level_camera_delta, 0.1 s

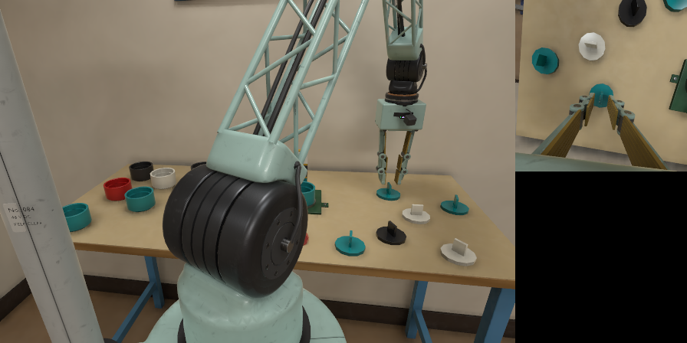R 413 438 950, 0 100 0, -99 0 12, 34. Base. Camera 1289, -1 39 92, 100 3 0

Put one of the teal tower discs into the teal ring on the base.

R500519500500499500501 B500500500
